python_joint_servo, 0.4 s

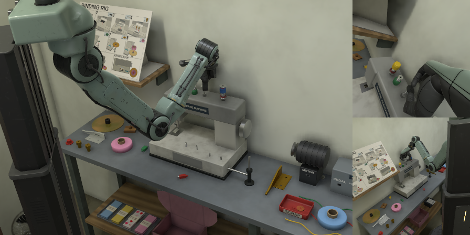R joints -35 30 102 28 -100 -33, 508 427 324, 1 5 -100, 16 99 5, 11, tips 22 35 129, 23 76 131, 8 54 76, -13 52 68. Torso joints 711. Base. Camera 288 -1256 1205, 4 86 -52, 99 -10 -9
arm.servo_j([-0.603, 0.515, 1.777, 0.484, -1.744, -0.583])
arm.gripper.move(0.011)
arm.move_thumb(0.022, 0.035, 0.129)
arm.move_index(0.023, 0.076, 0.131)
arm.move_middle(0.008, 0.054, 0.076)
arm.move_ring(-0.013, 0.052, 0.068)
torso.move(0.711)
base.move(0.000, 0.000, 0.000)

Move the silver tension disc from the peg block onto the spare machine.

arm.servo_j([-0.603, 0.473, 1.745, 0.479, -1.678, -0.618])
arm.gripper.move(0.000)
arm.move_thumb(0.022, 0.040, 0.127)
arm.move_index(0.025, 0.069, 0.128)
